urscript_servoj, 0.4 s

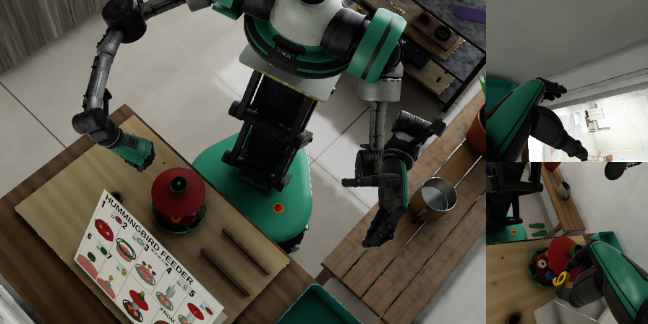R joints 65 46 -59 76 107 -91 -90, 488 -210 245, 8 4 -100, -42 91 0, 14, tips 15 26 124, 15 65 125, 6 45 63, -10 42 56, -22 42 51. L joints 51 23 12 121 24 -88 110, 529 322 673, 83 -55 10, -55 -78 31, 96, tips 15 12 123, 21 -106 124, 4 -106 125, -13 -107 122, -28 -104 102. Torso joints 376. Base. Camera 1011 224 1628, -43 -13 -89, -47 88 10
servoj([1.1277, 0.8077, -1.0277, 1.3351, 1.8668, -1.5932, -1.5751]) # right
rq_move(219) # right
set_thumb([0.015, 0.026, 0.124]) # right
set_index([0.015, 0.065, 0.125]) # right
set_middle([0.006, 0.045, 0.063]) # right
set_ring([-0.010, 0.042, 0.056]) # right
set_little([-0.022, 0.042, 0.051]) # right
servoj([0.8853, 0.4041, 0.2091, 2.1032, 0.4191, -1.5338, 1.9242]) # left
rq_move(0) # left
set_thumb([0.015, 0.012, 0.123]) # left
set_index([0.021, -0.106, 0.124]) # left
set_middle([0.004, -0.106, 0.125]) # left
set_ring([-0.013, -0.107, 0.122]) # left
set_little([-0.028, -0.104, 0.102]) # left
set_torso([0.376])
set_base([0.000, 0.000, 0.0000])

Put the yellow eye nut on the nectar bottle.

servoj([1.2844, 0.4820, -1.1360, 1.1391, 1.8433, -1.8613, -1.7678]) # right
rq_move(255) # right
set_thumb([0.016, 0.041, 0.120]) # right
set_index([0.017, 0.051, 0.121]) # right
set_middle([0.006, 0.045, 0.062]) # right
set_little([-0.021, 0.041, 0.052]) # right
servoj([0.8848, 0.4044, 0.2098, 2.1033, 0.4201, -1.5338, 1.9237]) # left
